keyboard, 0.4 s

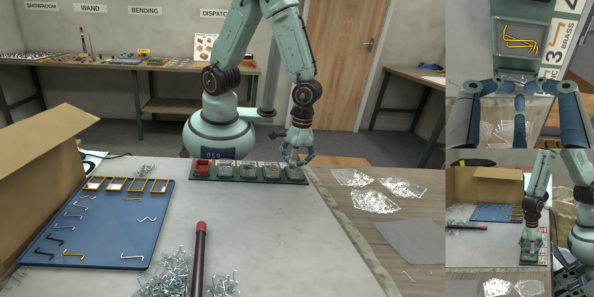R 257 448 773, 0 100 0, 42 0 91, 17, tips 0 -17 132, 14 9 132, -14 8 132. Base. Camera 488, 2 45 89, 100 -4 0

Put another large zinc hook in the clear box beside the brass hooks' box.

> a10 r23 s8 e3
